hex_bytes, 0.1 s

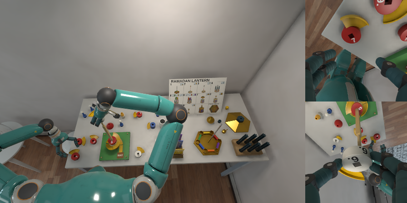R -276 693 393, -40 90 14, -31 1 -95, 45, tips 0 -31 145, 12 31 146, -12 31 147. L -539 1006 326, 29 91 -31, 74 0 67, 70, tips 0 44 145, 12 -43 147, -12 -43 146. Base. Camera 1112, -1 82 57, 100 1 0

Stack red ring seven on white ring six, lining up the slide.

800800800800800800C1D8008008008008008008008008008427E58A681880183D713800800800800800800800800800800800800
